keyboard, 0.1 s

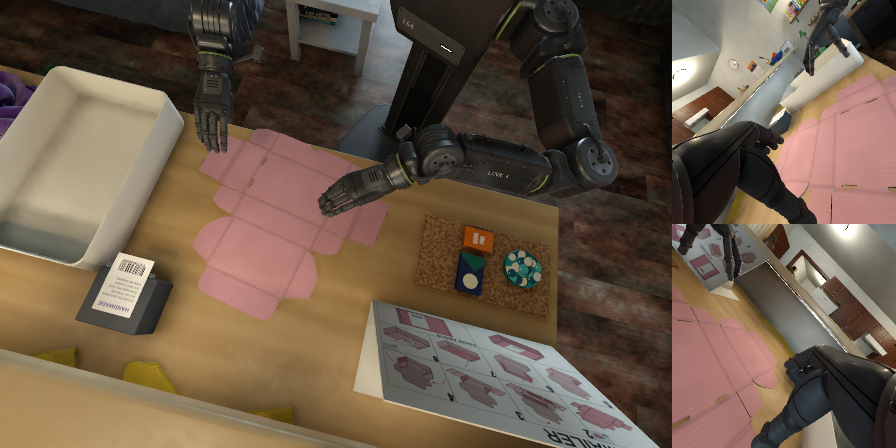R -198 569 382, -7 95 -31, -1 -31 -95, 81, tips 13 -10 103, 18 89 104, 3 90 105, -11 90 102, -24 88 86. L 55 567 234, -28 95 -14, 92 31 22, 81, tips 13 10 103, 18 -89 104, 3 -90 105, -11 -90 102, -24 -88 86. Base. Camera 711, 6 95 31, 100 -6 0

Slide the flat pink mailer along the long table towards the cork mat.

R> f7 L> f7
